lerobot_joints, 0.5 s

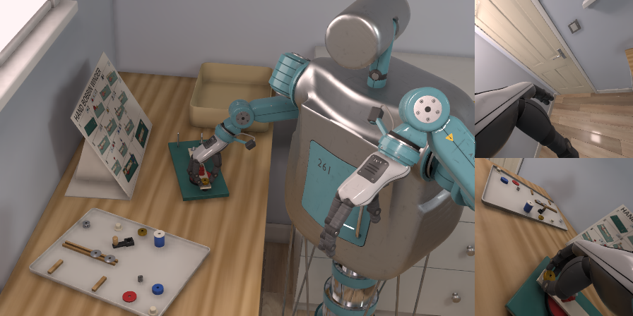R joints -56 6 49 129 53 -47 -14, 127 -476 54, 0 0 -100, 93 -36 0, 18, tips 15 30 124, 24 64 125, 6 63 125. L joints 107 56 -52 116 84 -111 54, 426 267 504, 0 0 -100, -100 0 0, 96, tips 15 12 123, 21 -106 124, 4 -106 125. Torso joints 343. Base. Camera 1133 767 1188, -56 -62 -55, -76 65 5
{"right_j1.pos": -56.0, "right_j2.pos": 5.5, "right_j3.pos": 48.8, "right_j4.pos": 129.2, "right_j5.pos": 52.6, "right_j6.pos": -46.6, "right_j7.pos": -14.3, "right_grip.pos": 19, "right_thumb_x.pos": 15.4, "right_thumb_y.pos": 29.9, "right_thumb_z.pos": 124.0, "right_index_x.pos": 24.1, "right_index_y.pos": 63.7, "right_index_z.pos": 125.2, "right_middle_x.pos": 5.6, "right_middle_y.pos": 63.0, "right_middle_z.pos": 125.4, "left_j1.pos": 106.6, "left_j2.pos": 55.6, "left_j3.pos": -51.5, "left_j4.pos": 115.6, "left_j5.pos": 83.6, "left_j6.pos": -110.8, "left_j7.pos": 54.0, "left_grip.pos": 100, "left_thumb_x.pos": 15.2, "left_thumb_y.pos": 12.0, "left_thumb_z.pos": 123.1, "left_index_x.pos": 21.2, "left_index_y.pos": -105.7, "left_index_z.pos": 124.2, "left_middle_x.pos": 4.1, "left_middle_y.pos": -106.2, "left_middle_z.pos": 125.3, "t1.pos": 342.9, "forward.pos": 0.0, "left.pos": 0.0, "turn_left.pos": 0.0}

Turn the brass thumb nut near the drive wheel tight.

{"right_j1.pos": -52.7, "right_j2.pos": 25.5, "right_j3.pos": 52.2, "right_j4.pos": 109.8, "right_j5.pos": 92.5, "right_j6.pos": -72.4, "right_j7.pos": -82.6, "right_grip.pos": 28, "right_thumb_x.pos": 15.3, "right_thumb_y.pos": 25.7, "right_thumb_z.pos": 124.2, "right_index_x.pos": 24.2, "right_index_y.pos": 67.8, "right_index_z.pos": 125.2, "right_middle_x.pos": 5.5, "right_middle_y.pos": 68.5, "right_middle_z.pos": 125.5, "left_j1.pos": 106.4, "left_j2.pos": 55.6, "left_j3.pos": -51.6, "left_j4.pos": 115.7, "left_j5.pos": 83.5, "left_j6.pos": -110.6, "left_j7.pos": 54.0, "left_grip.pos": 100, "left_thumb_x.pos": 15.2, "left_thumb_y.pos": 12.0, "left_thumb_z.pos": 123.1, "left_index_x.pos": 21.2, "left_index_y.pos": -105.7, "left_index_z.pos": 124.2, "left_middle_x.pos": 4.1, "left_middle_y.pos": -106.2, "left_middle_z.pos": 125.3, "t1.pos": 344.0, "forward.pos": 0.0, "left.pos": 0.0, "turn_left.pos": 0.0}
